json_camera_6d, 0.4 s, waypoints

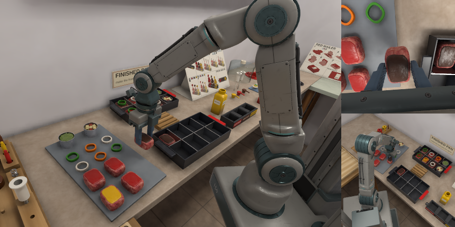R -95 86 739, -12 84 53, 63 -35 70, 46. Base. Camera 578, 12 -84 -53
{"arm": {"position": [-0.095, 0.086, 0.739], "rotation": [-0.770, -0.417, 0.483, 0.626, -0.348, 0.698], "gripper": 0.046}, "base": [0.000, 0.000, 0.000]}

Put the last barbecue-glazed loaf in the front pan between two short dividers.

{"arm": {"position": [0.001, 0.065, 0.782], "rotation": [-0.740, -0.428, 0.519, 0.662, -0.327, 0.675], "gripper": 0.043}, "base": [0.000, 0.000, 0.000]}
